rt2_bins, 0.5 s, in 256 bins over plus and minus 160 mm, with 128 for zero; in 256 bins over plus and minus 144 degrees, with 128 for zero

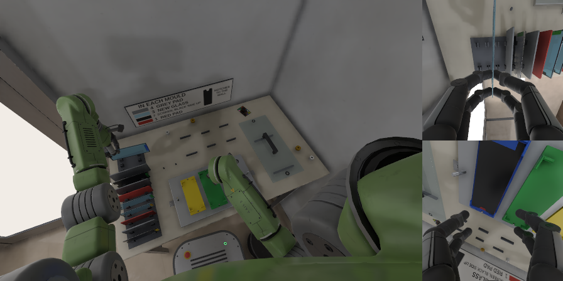R 393 -145 90, 38 -15 -91, -42 85 -31, 82, tips 18 -49 147, 18 49 147, -18 49 147, -18 -49 147. L 556 279 156, -4 1 -100, -100 -4 4, 0, tips 18 5 145, 18 -5 144, -18 -5 144, -18 5 144. Base. Head -15 58. Camera 98 -16 824, 51 -14 -85, -26 -97 0

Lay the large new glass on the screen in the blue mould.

0 159 199 161 100 115 151 88 128 128 128 128 128 128 128 128 128 128 128 128 111 24 137 129 137 117 255 128 128 128 128 128 128 128 128 128 128 128 128 128 128 128 128 128
